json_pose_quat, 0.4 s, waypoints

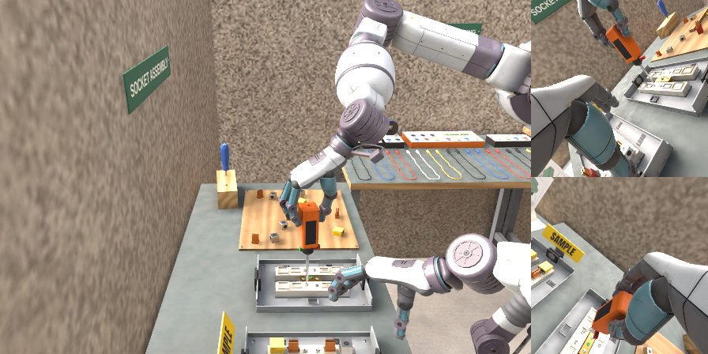R 682 156 1081, 4 -4 -100, 98 21 3, 36, tips 20 29 153, 33 85 154, 9 87 154. L 557 345 971, 31 -4 -95, -84 45 -30, 119, tips 21 14 152, 30 -130 154, 6 -130 154. Base. Camera 698 1068 1592, 9 -91 -41, -100 -9 -1
{"right": {"position": [0.682, 0.156, 1.081], "rotation": [0.026, 0.629, 0.777, -0.003], "gripper": 0.036, "thumb": [0.020, 0.029, 0.153], "index": [0.033, 0.085, 0.154], "middle": [0.009, 0.087, 0.154]}, "left": {"position": [0.557, 0.345, 0.971], "rotation": [0.126, -0.515, 0.842, -0.099], "gripper": 0.119, "thumb": [0.021, 0.014, 0.152], "index": [0.030, -0.130, 0.154], "middle": [0.006, -0.130, 0.154]}, "base": [0.000, 0.000, 0.000]}

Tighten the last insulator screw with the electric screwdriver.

{"right": {"position": [0.682, 0.156, 1.078], "gripper": 0.021, "thumb": [0.020, 0.052, 0.147], "index": [0.033, 0.075, 0.152], "middle": [0.008, 0.075, 0.150]}}
